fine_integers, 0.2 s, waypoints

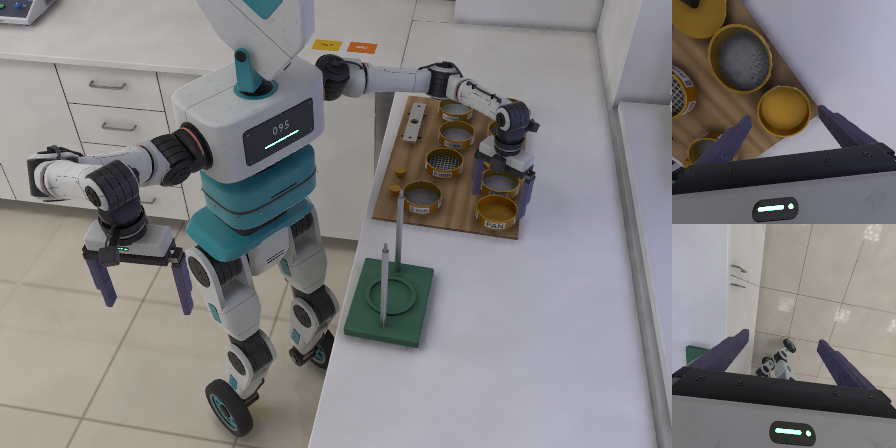R 398 -501 353, 0 0 -100, -79 -62 0, 128. L 482 420 70, 0 0 -100, 100 5 0, 125. Base. Camera 1216 -794 1265, -55 49 -68, 68 73 -3
39763,-50117,35284,-28226,13759,-40,12800,48156,42023,6962,21585,22796,-39,12500,0,0,0

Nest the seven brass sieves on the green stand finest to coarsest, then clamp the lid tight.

39768,-50119,35283,-28227,13759,-40,12800,48118,42039,4960,21590,22799,-32,12500,-1,0,-1
